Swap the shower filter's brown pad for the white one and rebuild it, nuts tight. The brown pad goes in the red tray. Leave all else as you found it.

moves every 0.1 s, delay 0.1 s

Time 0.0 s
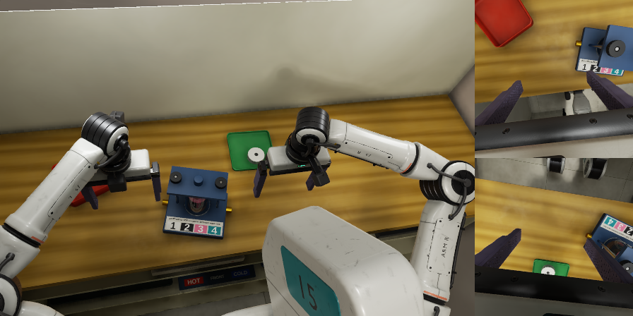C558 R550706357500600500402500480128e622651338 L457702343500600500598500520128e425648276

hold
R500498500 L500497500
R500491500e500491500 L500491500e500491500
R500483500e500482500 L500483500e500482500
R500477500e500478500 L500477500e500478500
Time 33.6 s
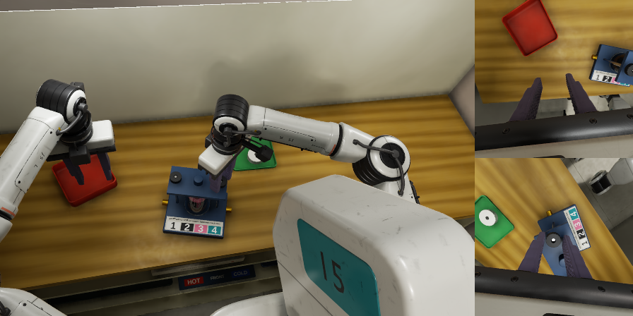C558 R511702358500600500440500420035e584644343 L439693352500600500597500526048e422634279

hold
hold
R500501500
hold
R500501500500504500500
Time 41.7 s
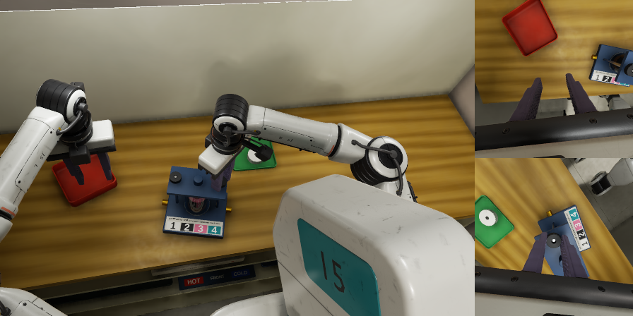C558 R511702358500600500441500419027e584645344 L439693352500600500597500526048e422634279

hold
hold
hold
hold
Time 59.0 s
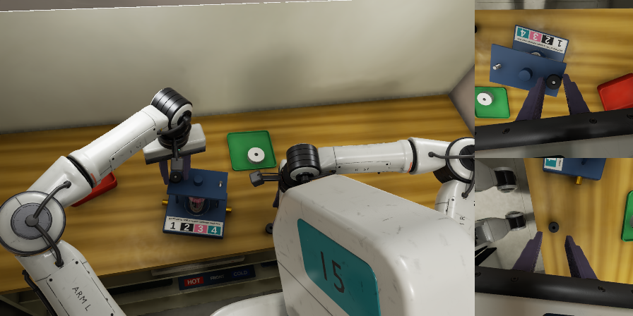C558 R548719345500600500507500600045e622639342 L483703360500600500401500487035e438633300

L500500500500556500500e497507501
L500500500500556500500
L501499500500556500500
L500500500500555500500
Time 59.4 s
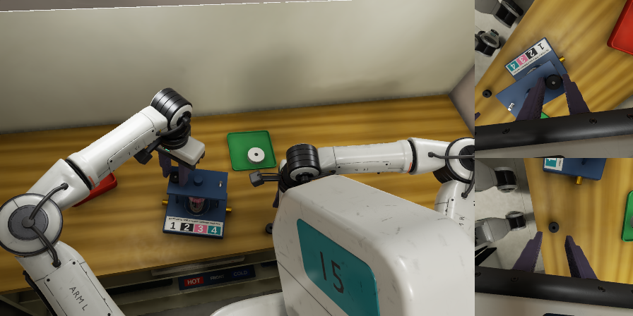C558 R549719345500600500507500600045e622639342 L483703360500600500424500565035e437637301

L500501500500555500500
L500501500500556500500e499505502
L500500500500556500500
L500500499500555500500
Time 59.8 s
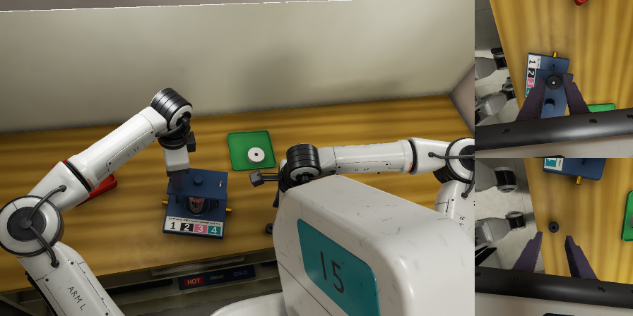C558 R548719345500600500507500600045e622639342 L483703360500600500498500600035e436640301

L500500500499555500500
L500500500500556500500
L500500500500556500500e500504502
L500500500500556500500
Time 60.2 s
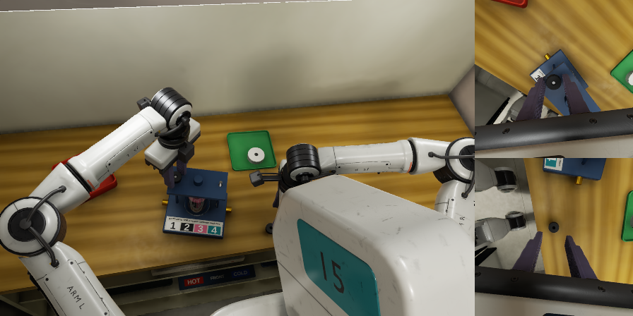C558 R548719345500600500507500600045e622639342 L483703360500600500573500569035e435643302

L500500500500555500500
L500500500500555500500
L500500500500556501500e500503501
L500500500500552500500
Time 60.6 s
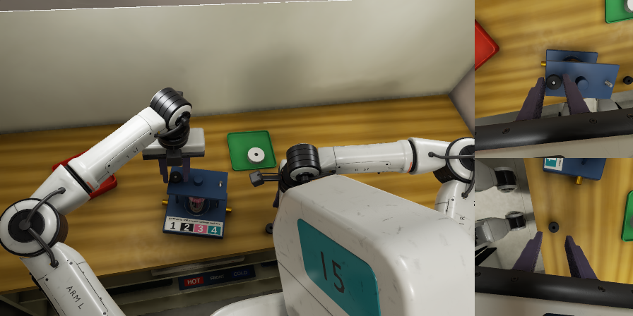C558 R548719345500600500507500600045e622639342 L483703360500600500600500492035e435646303

L500500500500532500500
L500500500500511500500
L500500500
L500500500500500500465
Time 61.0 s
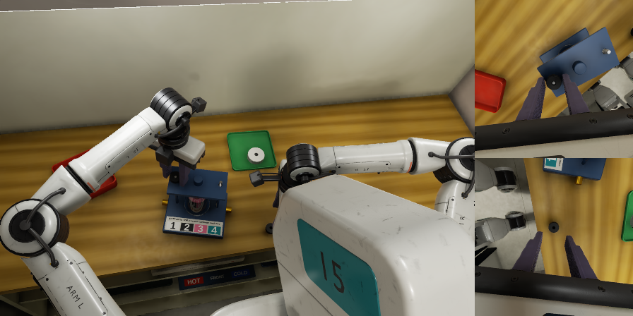C558 R548719345500600500507500600045e622639342 L483703360500600500589500455035e435646303

hold
hold
hold
hold
hold
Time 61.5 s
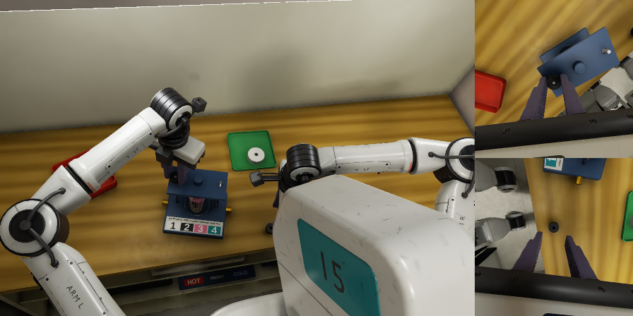C558 R548719345500600500507500600045e622639342 L483703360500600500589500455027e435646303

L500500500500496500500
L500500500500477500500
L500500500500456500500
L500500500500446500500e501493498
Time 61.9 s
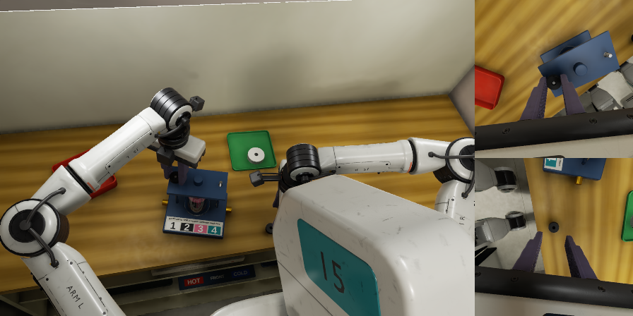C558 R548719345500600500507500600045e622639342 L483703360500600500597500477027e435646303

L500500500500445500500
L500500500500445500500
L500500500500444500500
L500500500500444500500e502492499
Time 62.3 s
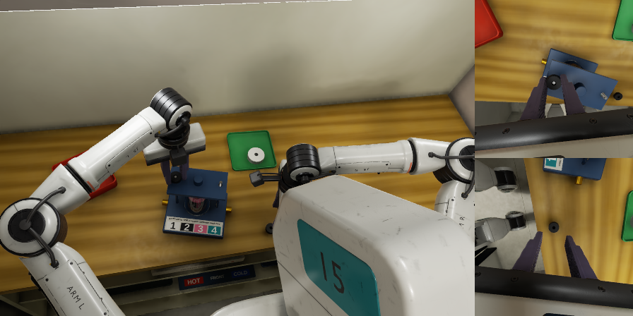C558 R548719345500600500507500600045e622639342 L483703360500600500583500556027e435643302

L500500500500444500500
R500500500 L500500500500445500500
L500500500500445500500
L500500500500444500500e503491498
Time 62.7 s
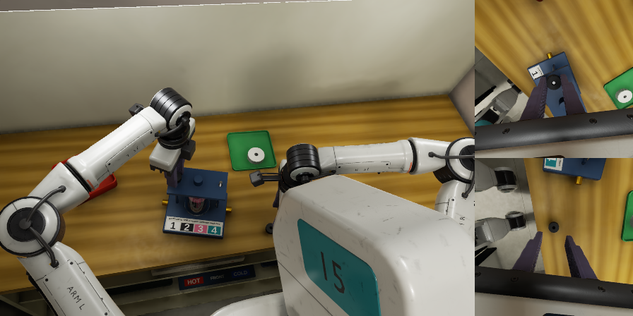C558 R548719345500600500507500600045e622639342 L483703360500600500514500599027e436640302

L500500500500444500500
L500500500500444500500
L500500500500444500500
L500500500500444500500e503490498
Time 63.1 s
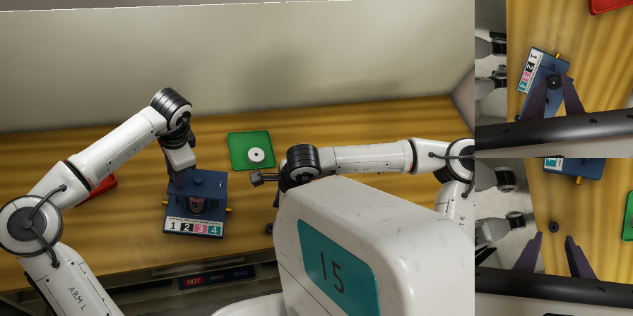C558 R548719345500600500507500600045e622639342 L483703360500600500435500576027e437637301

L500500500500445500500
L500500500500445500500
L500500500500444500500
L500500500500444500500e505489497
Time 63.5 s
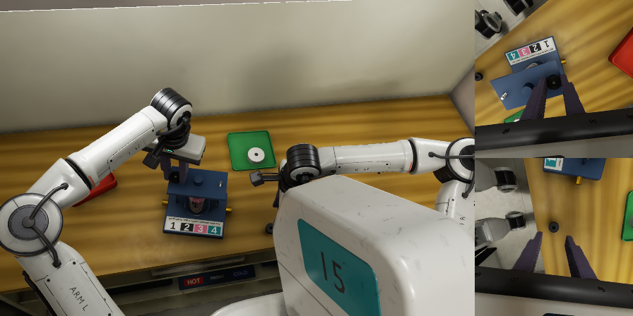C558 R548719345500600500507500600045e622639342 L483703360500600500400500503027e438633300

L500500500500444500500
L500500500500445500500
L500500500500445500500
L500500500500444500500
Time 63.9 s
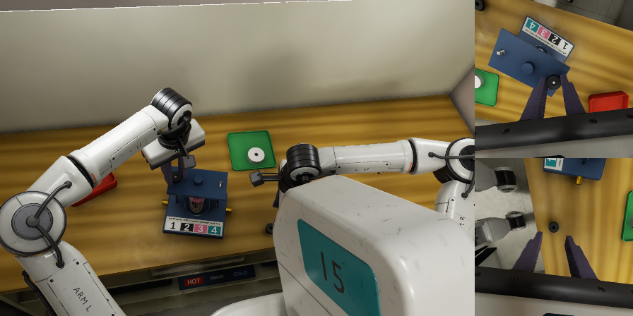C558 R548719345500600500507500600045e622639342 L483703360500600500431500428027e440629299

L500500500500444500500e507487497
L500500500500444500500
L500500500500445500500
L500500500500445500500
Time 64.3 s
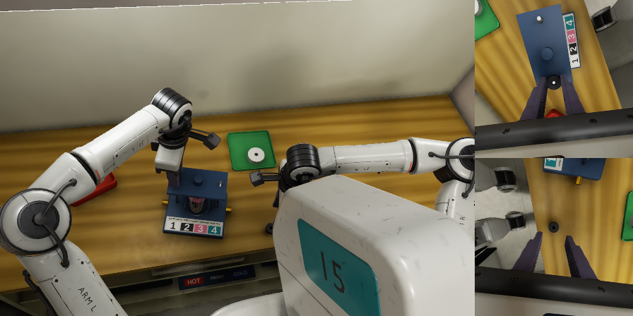C558 R548719345500600500507500600045e622639342 L483703360500600500508500400027e443624297

L500500500500448500510
L500500500500467500508
hold
hold
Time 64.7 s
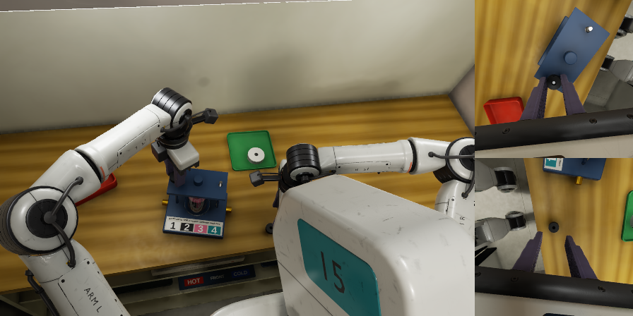C558 R548719345500600500507500600045e622639342 L483703360500600500563500422031e445621297

hold
L500499500500500500500
hold
hold
hold
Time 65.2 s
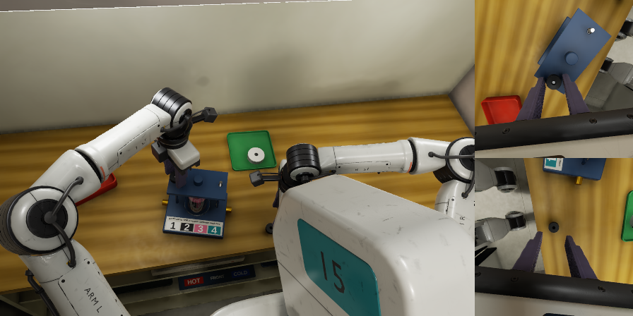C558 R548719345500600500507500600045e622639342 L483703360500600500563500422035e445621297

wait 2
L500501500500523500500
L500501500500547500500e494508502
L500501500500555500500
L500500500500555500500
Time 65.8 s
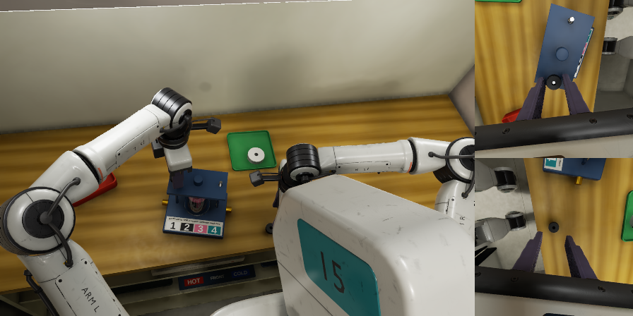C558 R548719345500600500507500600045e622639342 L483703360500600500513500401035e443624297

L500500500500556500500
L500500500500556500500
L500500500500555500500
L500500500500555500500e495508501
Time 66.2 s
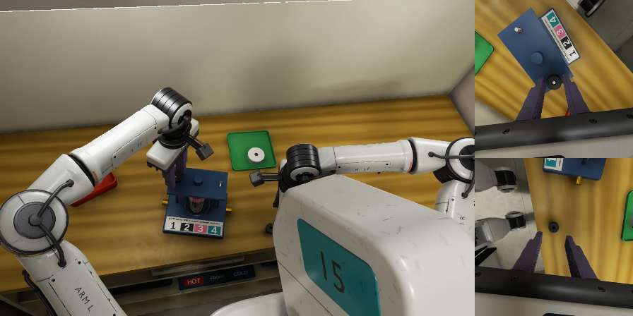C558 R548719345500600500507500600045e622639342 L483703360500600500435500424035e440629299

L500500500500556500500
L500501500500556500500
L500501500500555499500
L500500500500555500500e497507501
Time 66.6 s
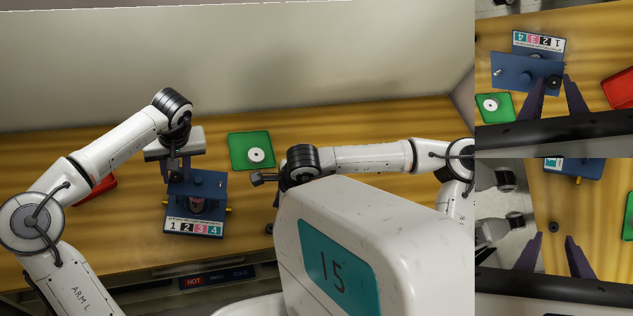C558 R548719345500600500507500600045e622639342 L483703360500600500400500497035e438634300

L500500500500556500500
L500500500500556500500
L500500500500555500500
L500500500500555500500
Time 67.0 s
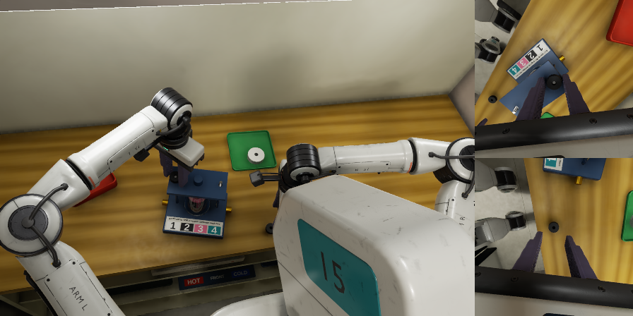C558 R548719345500600500507500600045e622639342 L483703360500600500431500572035e437637301

L500500500500556500500e499505502
L500501500500556500500
L500500500500556500500
L500501500499556500500
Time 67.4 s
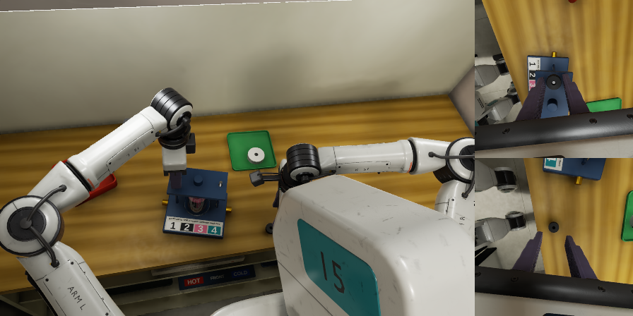C558 R548719345500600500507500600045e622639342 L483703360500600500508500600035e436640302

L500500500500555500500
L500500500500555500500e499504501
L500500500500556500500
L500500500500556500500
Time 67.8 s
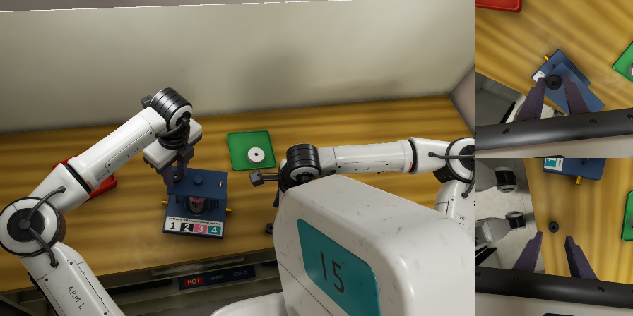C558 R548719345500600500507500600045e622639342 L483703360500600500579500561035e435643302

L500501500500555500500
L500500500500555501500e500504501
L500500500500556501500
L500500500500552500500
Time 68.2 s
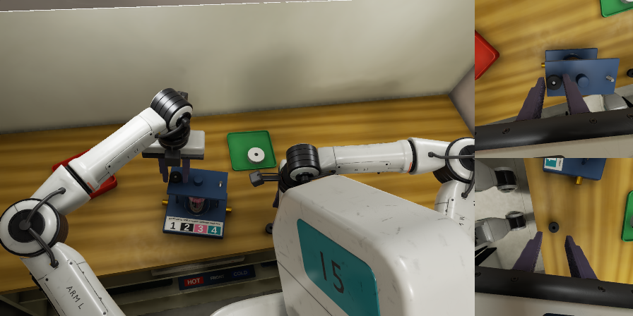C558 R548719345500600500507500600045e622639342 L483703360500600500598501482035e435646303

L500500500500532500500
L499500500500512500500
L500500500
L500500500500499500465
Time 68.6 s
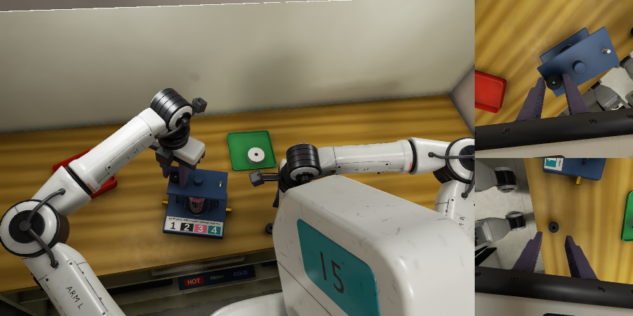C558 R548719345500600500507500600045e622639342 L483703360500600500589500454035e435647303

hold
hold
hold
hold
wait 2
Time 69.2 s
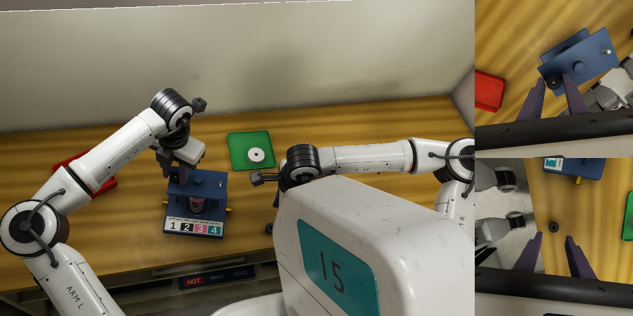C558 R548719345500600500507500600045e622639342 L483703360500600500589500455035e435647303

hold
L500500500500497500500
L500500500500477500500
L500500500500456500500e501493499
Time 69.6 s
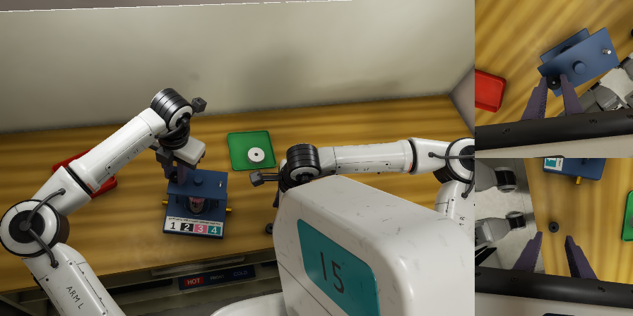C558 R548719345500600500507500600045e622639342 L483703360500600500592500460025e435647303

L500500500500446500500
L500500500500445500500
L500500500500445500500
L500500500500444500500e502492498
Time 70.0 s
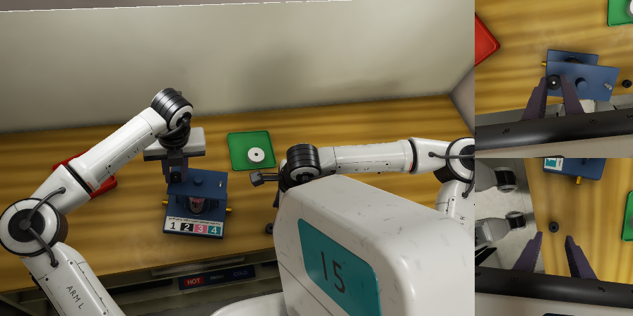C558 R548719345500600500507500600045e622639342 L483703360500600500593500538025e435644303

L500500500500444500500
L500500500500444500500
L500500500500444500500
L500500500500444500500e502491498
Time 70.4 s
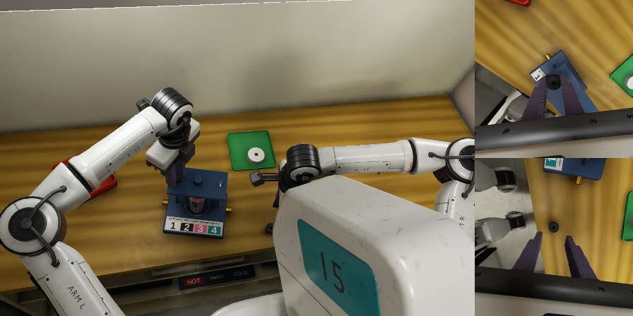C558 R548719345500600500507500600045e622639342 L483703360500600500534500594025e436641302

L500500500500445500500
L500500500500445500500
L500500500500444500500
L500500500500444500500e502491497
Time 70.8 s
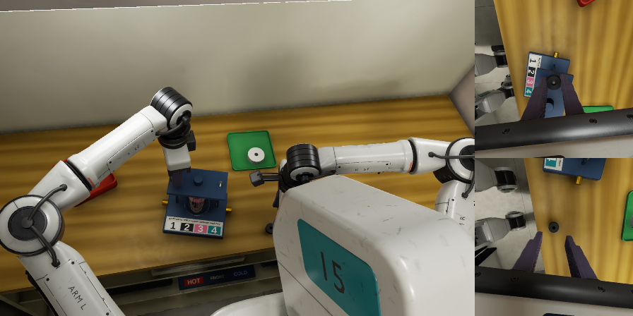C558 R548719345500600500507500600045e622639342 L483703360500600499453501588025e437638301

L500500500500444500500
L500500500500444500500
L500500500500445500500
L500500500500445501500e504489497
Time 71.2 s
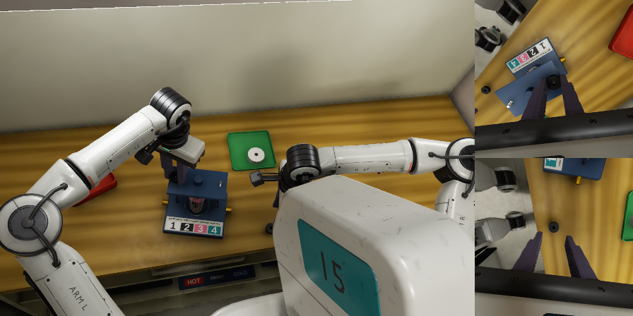C558 R548719345500600500507500600045e622639342 L483703360501600500403501523025e438635300

L500500500500444501500
L500500500500444500500
L500500500500445500500
L500500500500445501500e507488498
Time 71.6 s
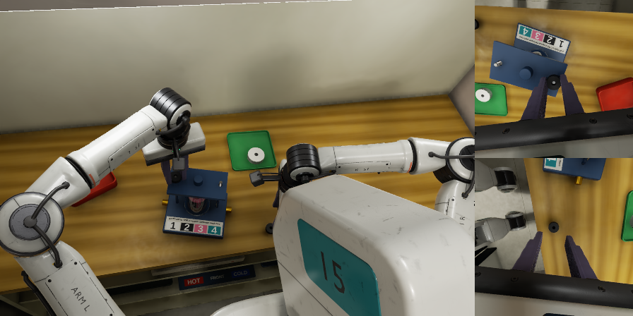C558 R548719345500600500507500600045e622639342 L483703360501600500417501444025e439630299

L500500500500444500500
L500500500500444500500
L500500500500444500500
L500500500500444500500e510487498
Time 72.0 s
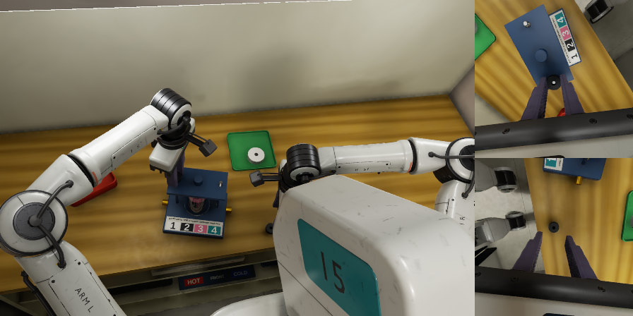C558 R548719345500600500507500600045e622639342 L483703360500600501487501401025e442626298

L500500500499445500500
L500500500500449500510
L500500500500467500500
hold
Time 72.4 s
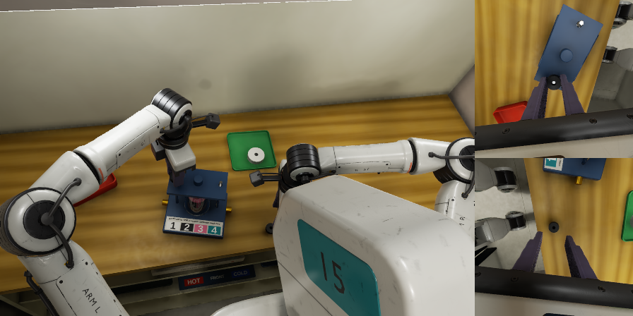C558 R548719345500600500507500600045e622639342 L483703360500600501559501419025e445621297

hold
hold
hold
L500500500500523500500
L500500500500546500500
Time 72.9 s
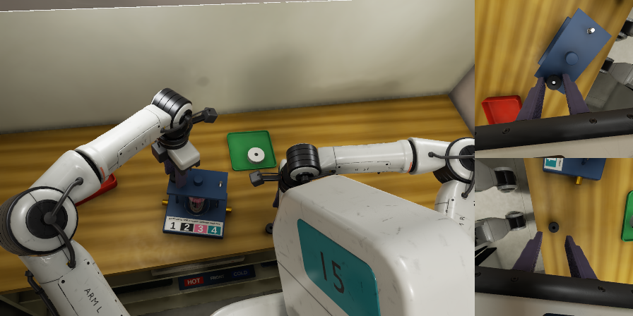C558 R548719345500600500507500600045e622639342 L483703360500600500559500420035e445622297

L499500500500555500500
L500500500500556500500
L500500500500556500500e495509503
L500500500500555500500
